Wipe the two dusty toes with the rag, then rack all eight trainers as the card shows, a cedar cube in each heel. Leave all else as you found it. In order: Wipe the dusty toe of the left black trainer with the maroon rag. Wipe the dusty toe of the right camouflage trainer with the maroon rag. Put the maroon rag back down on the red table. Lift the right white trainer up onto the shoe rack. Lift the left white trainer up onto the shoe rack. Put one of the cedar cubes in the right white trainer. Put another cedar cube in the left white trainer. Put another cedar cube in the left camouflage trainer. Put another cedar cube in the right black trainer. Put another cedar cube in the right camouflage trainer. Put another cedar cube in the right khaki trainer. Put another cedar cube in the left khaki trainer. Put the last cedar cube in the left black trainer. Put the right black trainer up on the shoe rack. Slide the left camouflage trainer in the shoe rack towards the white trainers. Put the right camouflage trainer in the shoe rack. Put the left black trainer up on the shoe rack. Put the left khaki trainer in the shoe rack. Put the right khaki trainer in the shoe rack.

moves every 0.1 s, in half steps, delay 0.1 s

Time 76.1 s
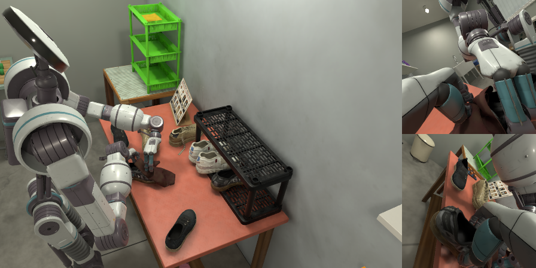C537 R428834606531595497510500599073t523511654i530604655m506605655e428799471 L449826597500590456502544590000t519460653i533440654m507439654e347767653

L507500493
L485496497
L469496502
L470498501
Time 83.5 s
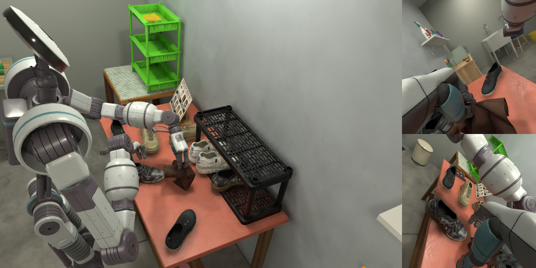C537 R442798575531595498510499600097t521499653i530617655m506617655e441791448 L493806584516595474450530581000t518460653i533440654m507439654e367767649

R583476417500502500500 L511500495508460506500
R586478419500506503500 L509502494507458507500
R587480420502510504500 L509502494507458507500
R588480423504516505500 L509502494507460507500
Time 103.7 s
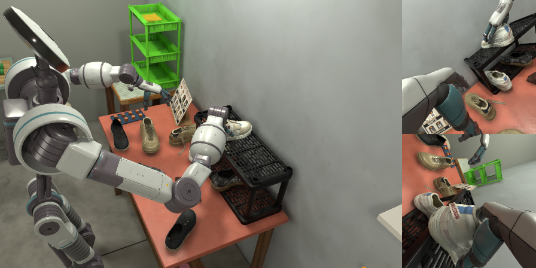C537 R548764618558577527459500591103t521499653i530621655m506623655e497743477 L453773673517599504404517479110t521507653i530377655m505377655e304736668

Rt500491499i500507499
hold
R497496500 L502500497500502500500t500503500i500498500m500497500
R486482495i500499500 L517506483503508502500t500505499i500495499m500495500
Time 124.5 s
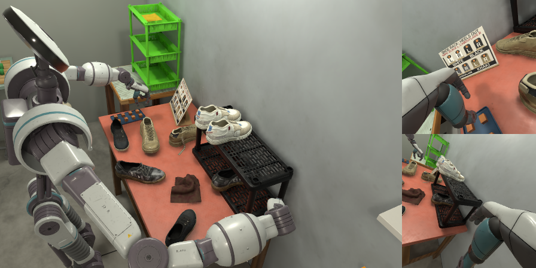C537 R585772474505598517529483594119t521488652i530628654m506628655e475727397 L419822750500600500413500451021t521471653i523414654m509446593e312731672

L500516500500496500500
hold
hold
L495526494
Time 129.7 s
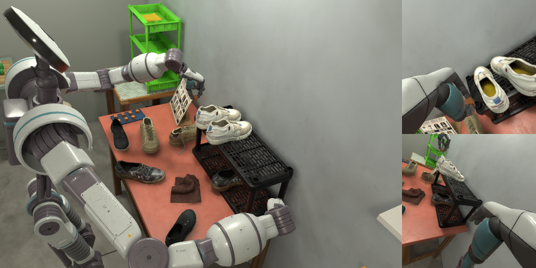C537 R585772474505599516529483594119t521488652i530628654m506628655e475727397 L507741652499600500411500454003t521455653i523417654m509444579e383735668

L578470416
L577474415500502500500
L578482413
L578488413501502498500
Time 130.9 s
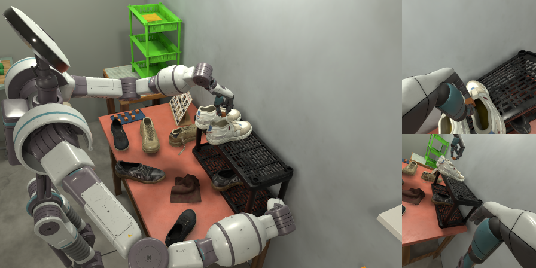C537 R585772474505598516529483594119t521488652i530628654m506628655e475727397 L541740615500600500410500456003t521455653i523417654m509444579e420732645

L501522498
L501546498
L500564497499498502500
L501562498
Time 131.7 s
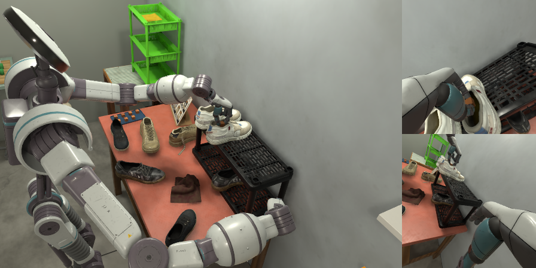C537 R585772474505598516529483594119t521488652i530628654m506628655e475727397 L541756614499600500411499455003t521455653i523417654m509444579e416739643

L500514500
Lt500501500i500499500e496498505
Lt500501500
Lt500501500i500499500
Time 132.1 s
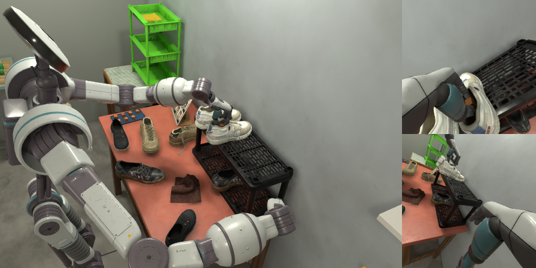C537 R585772474505598517529483594119t521488652i530628654m506628655e475727397 L540759614499600500411499455006t521456653i523416654m509444579e415741643

hold
hold
Lt501504500i500499500m500501505
L500496500t501508500m500500507
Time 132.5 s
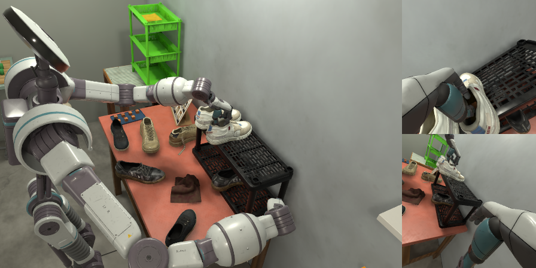C537 R585772474505598517529483594119t521488652i530628654m506628655e475727397 L541759614500600500411500455007t521457653i523415654m509444579e415740644

L500476500t500508500m500500507
L500452500i500501500m500500507
L499422502m500501506
L492406504i500502500
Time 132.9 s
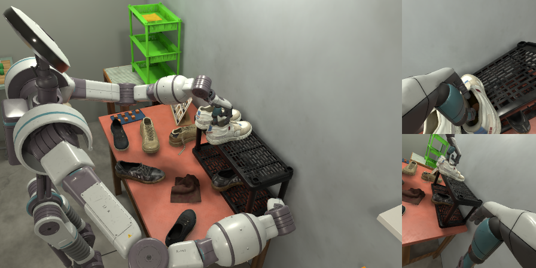C537 R585772474505598516529483594119t521488652i530628654m506628655e475727397 L541756614500600500411500455015t521465653i523414654m509445586e416738644

L475402517i500502500m500500503
L454410533t500505500i499499500m500500502e483462537
L434430554500498500500e458472551
R499498502 L422444567
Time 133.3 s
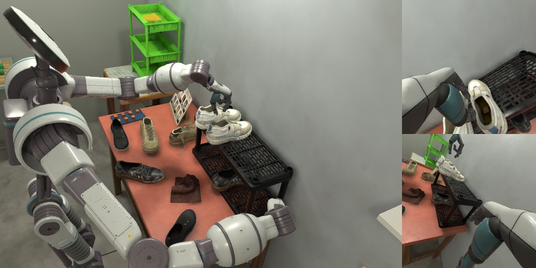C537 R585772474505598517529483594119t521488652i530628654m506628655e475727397 L536735617500600500411500455015t521466653i523416654m509446592e417731648

L418462576i500499500
L418474579
L419482582
L420490583
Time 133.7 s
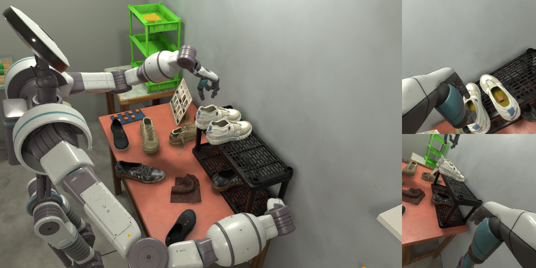C537 R585772474505598517529483594119t521488652i530628654m506628655e475727397 L520726632501600500411501454020t521470653i522414654m509446592e404729659

L421498586499498502500e413496548
L424502588e410494546
L426508589
L430512590502498501500
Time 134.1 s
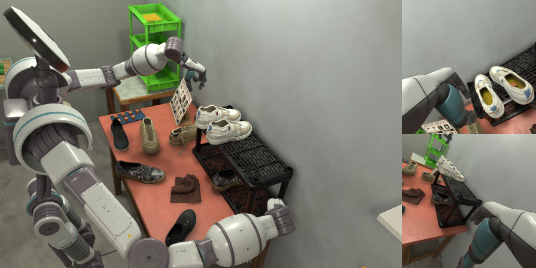C537 R585772474505598517529483594119t521488652i530628654m506628655e475727397 L504725649500600500411500454020t521470653i523414654m509446592e386728669

L430520590
L432524591
L434528591
L436532592500498500500
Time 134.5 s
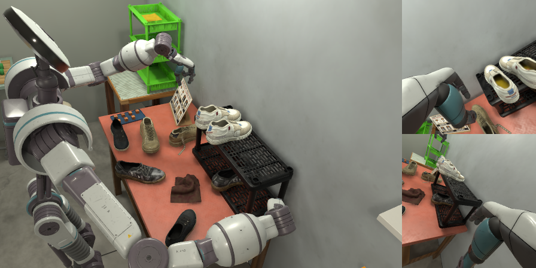C537 R585772474505598517529483594119t521488652i530628654m506628655e475727397 L491728665500600500412500453020t521470653i523414654m509446592e367728675

L437538590
L440540590e410488512
L441544588
L441546588500498500500
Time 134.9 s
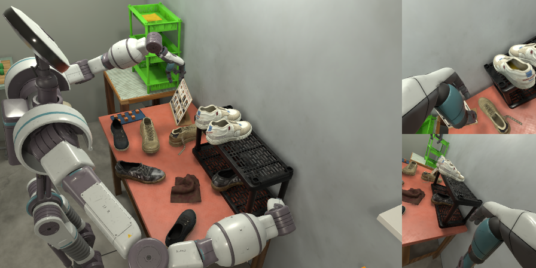C537 R585772474505598517529483594119t521488652i530628654m506628655e475727397 L478735684500600500412500452020t521470653i523414654m509446592e348727678

L442554587
L443556585500498500500
L445560583
L447562580500498500500
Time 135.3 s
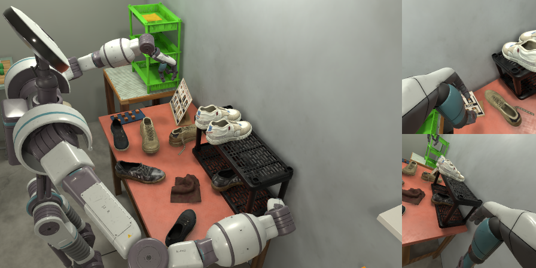C537 R585772474505598517529483594119t521488652i530628654m506628655e475727397 L465747704500600500412500452020t521470653i523414654m509446592e333725679

L448566579
L448568576
L446572572
L445576569502498501500
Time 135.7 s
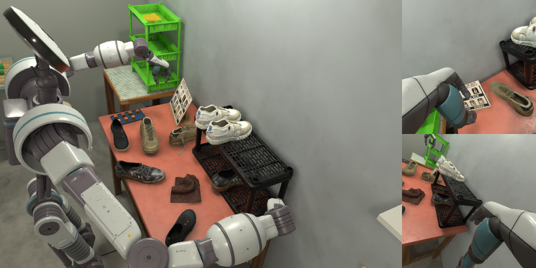C537 R585772474505598517529483594119t521488652i530628654m506628655e475727397 L455760720500600499413500451020t521470653i523414654m509446593e323724678

L446580565
L445580562501498498500e467496494
L445582556501498498500e467494494
L442586549e473502493
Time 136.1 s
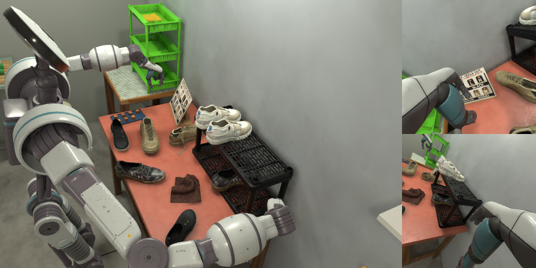C537 R585772474505598517529483594119t521488652i530628654m506628655e475727397 L445774732499600500413499450020t521470653i523414654m509446593e316724676

L440590543
L439590537500498500500
L436588530
L435592522
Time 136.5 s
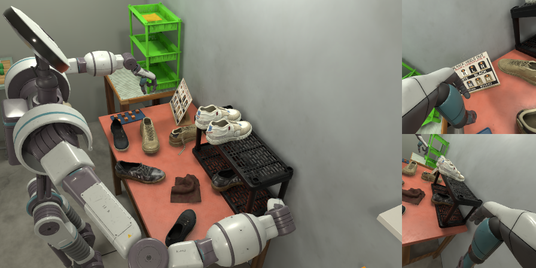C537 R585772474505598517529483594119t521488652i530628654m506628655e475727397 L431794743500600499414500449020t521470653i523414654m509446593e310725674

L430592511
L430590501502498501500
L433584494
L441576487
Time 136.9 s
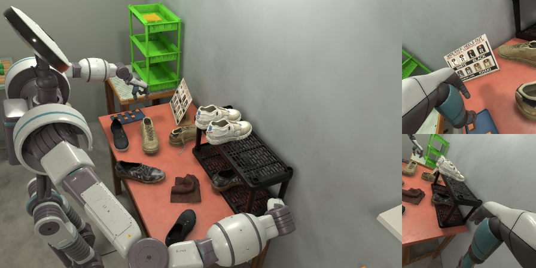C537 R585772474505598517529483594119t521488652i530628654m506628655e475727397 L417812746500600500414500449020t521470653i523414654m509446593e304726672

L455560487
L470544491
L486524495
hold
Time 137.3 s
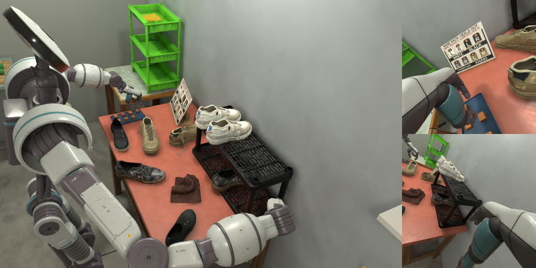C537 R585772474505598517529483594119t521488652i530628654m506628655e475727397 L407825744500600500414500448020t521470653i523414654m509446593e300727670

hold
hold
L495528496
L492554494
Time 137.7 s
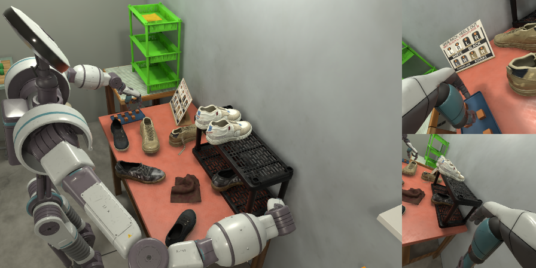C537 R585772474505598517529483594119t521488652i530628654m506628655e475727397 L407826743500600500415500448020t521470653i523414654m509446593e300728669

L491570491
L496560499t500499500
L498548499t500495500i500504500
L500536500
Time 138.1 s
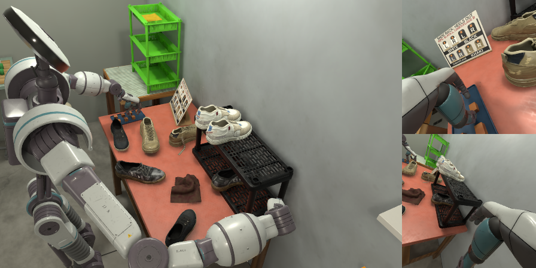C537 R585772474505598517529483594119t521488652i530628654m506628655e475727397 L405838742500600500414500448020t521470653i523414654m509446593e302735667

L500516500
L500506500t500497500i500504500
L500500500t500497500i500504500
hold
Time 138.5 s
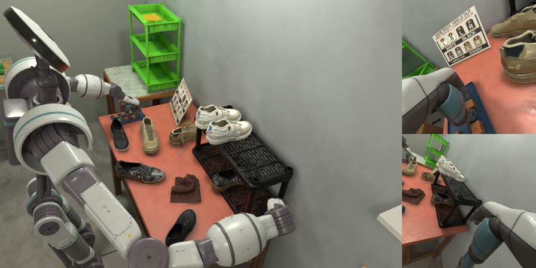C537 R585772474505598517529483594119t521488652i530628654m506628655e475727397 L405843742500600500415500448013t521465653i523418655m509446592e303739666

Lt500497500i500504500
Lt500497500i500504500
Lt500497500i500504500
Lt500499500i500501500
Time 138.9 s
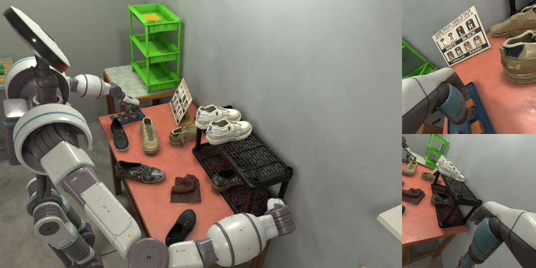C537 R585772474505598517529483594119t521488652i530628654m506628655e475727397 L405843742500600500415500448008t521463653i523422655m509446593e303739666

L500496500t501495499i501505499m500500498
L500478500t501491497i502509497m500501496e491476509
L501454498t501489497i502511497
L514426491t501488497i502512497m500500496
L529412477i501511497m500500496
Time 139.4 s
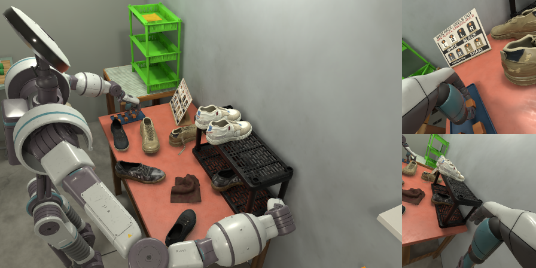C537 R585772474505598517529483594119t521488652i530628654m506628655e475727397 L405838742500600500415500448006t522461653i524424655m509447589e302735667

L546410464500502500500m500500496
L557416452t501489497m500500496
L566420446
L569420446498502499500m500500496
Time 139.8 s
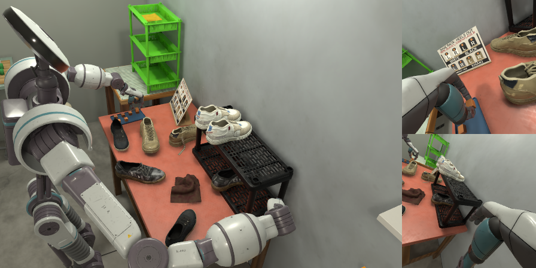C537 R585772474505598517529483594119t521488652i530628654m506628655e475727397 L414821735500600501414500449005t521461653i524424655m509446585e299725670

L570424444
L571426446
L570428444500502500500m500499498
L571430443
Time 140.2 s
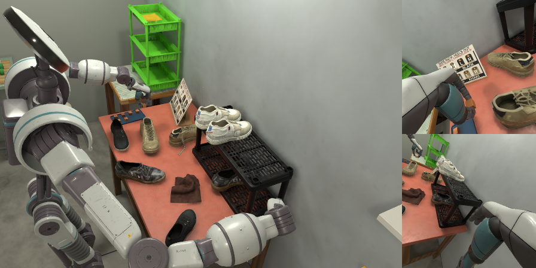C537 R585772474505598516529483594119t521488652i530628654m506628655e475727397 L428805724500600500414500449005t521461653i524424655m509446581e301723672

L571428443497504500500
L573430444m500499499
L573428444500502500500
L572432441500502500500
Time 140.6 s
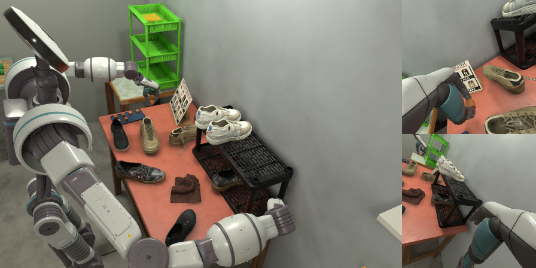C537 R585772474505599516529483594119t521488652i530628654m506628655e475727397 L440792714500600500413500451006t521461653i524424655m509445580e308727673

L572430441
L574430442500502500500
L574430442500502500500
L574432442
